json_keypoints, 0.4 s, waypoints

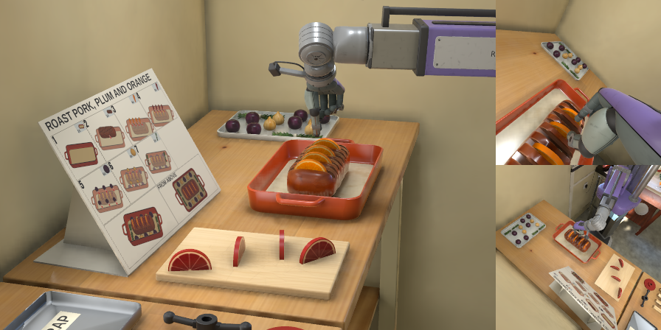R 570 182 133, -3 0 -100, 35 -94 -1, 6, tips 15 30 122, 15 66 123, 6 36 87, -9 32 78, -18 32 70. Base. Camera -222 1684 648, 51 -79 -33, -84 -54 -2
{"arm": {"points": [573.6, 182.0, 253.1, 565.2, 194.3, 133.3, 574.4, 169.8, 133.0], "thumb": [15.1, 29.6, 121.6], "index": [15.3, 65.6, 122.7], "middle": [5.8, 36.1, 86.6], "ring": [-8.8, 31.6, 78.3], "little": [-18.2, 32.3, 70.0]}, "base": [0.0, 0.0, 0.000]}

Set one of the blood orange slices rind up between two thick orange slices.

{"arm": {"points": [560.0, 296.1, 246.2, 543.3, 299.6, 126.7, 562.1, 281.7, 126.4], "thumb": [15.3, 29.4, 121.7], "index": [15.1, 65.6, 123.0], "middle": [5.8, 36.2, 86.8], "ring": [-8.7, 31.4, 77.6], "little": [-17.8, 32.1, 69.9]}, "base": [-0.2, 0.0, 0.000]}
